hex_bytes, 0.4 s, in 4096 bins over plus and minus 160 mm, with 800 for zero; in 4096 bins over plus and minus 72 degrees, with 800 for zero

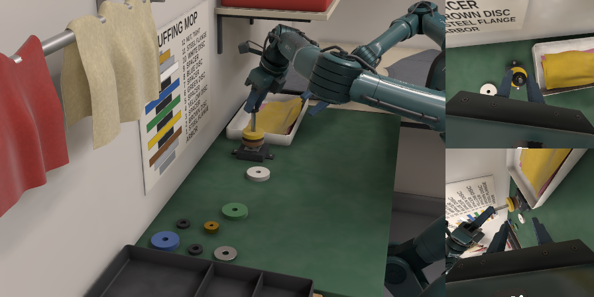R 230 587 1451, -76 46 -45, 40 89 24, 50. L 71 556 1369, -34 90 26, 61 0 79, 29. Base. Camera 700, -1 44 90, 100 1 0

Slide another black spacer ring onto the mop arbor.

8008008008008008008AD7858038FE800800800C2D800800800
